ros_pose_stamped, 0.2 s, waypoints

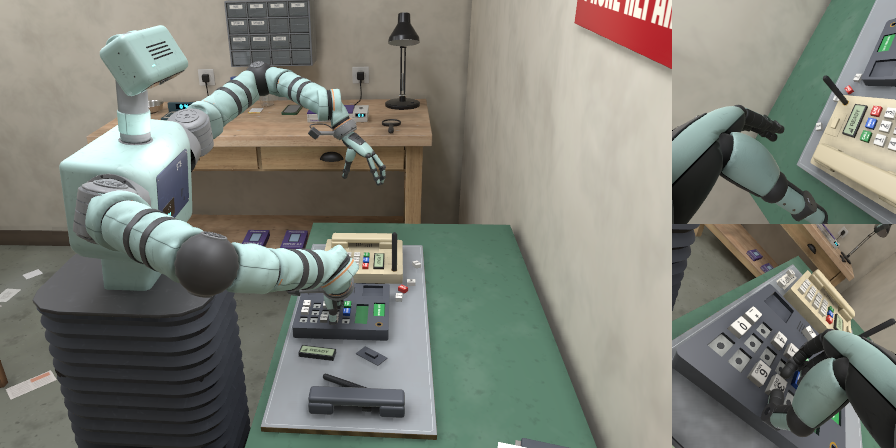R 452 -117 44, -3 0 -100, 4 100 0, 8, tips 14 24 91, 15 52 92, 6 38 53. L 492 253 216, 0 0 -100, -91 42 0, 81, tips 13 10 103, 18 -89 104, 3 -90 105. Base. Camera 577 -1141 756, -10 90 -43, 99 10 -3
right_pose: {position: {x: 0.4522, y: -0.1172, z: 0.0445}, orientation: {x: -0.022, y: -1.000, z: -0.002, w: 0.017}}
right_gripper: {position: 0.0083}
right_thumb: {thumb_x: 0.0141, thumb_y: 0.0238, thumb_z: 0.0910}
right_index: {index_x: 0.0148, index_y: 0.0519, index_z: 0.0922}
right_middle: {middle_x: 0.0056, middle_y: 0.0376, middle_z: 0.0530}
left_pose: {position: {x: 0.4918, y: 0.2529, z: 0.2159}, orientation: {x: -0.538, y: 0.843, z: -0.002, w: 0.001}}
left_gripper: {position: 0.0806}
left_thumb: {thumb_x: 0.0127, thumb_y: 0.0103, thumb_z: 0.1033}
left_index: {index_x: 0.0178, index_y: -0.0890, index_z: 0.1043}
left_middle: {middle_x: 0.0035, middle_y: -0.0895, middle_z: 0.1052}
base: {forward: 0.0000, left: 0.0000, turn_left: 0.000}

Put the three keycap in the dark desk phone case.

right_pose: {position: {x: 0.4522, y: -0.1174, z: 0.0439}, orientation: {x: -0.022, y: -1.000, z: -0.002, w: 0.017}}
right_gripper: {position: 0.0097}
right_thumb: {thumb_x: 0.0141, thumb_y: 0.0223, thumb_z: 0.0910}
right_index: {index_x: 0.0148, index_y: 0.0534, index_z: 0.0921}
left_pose: {position: {x: 0.4919, y: 0.2527, z: 0.2158}, orientation: {x: -0.538, y: 0.843, z: -0.002, w: 0.001}}
base: {forward: 0.0002, left: 0.0001, turn_left: 0.000}
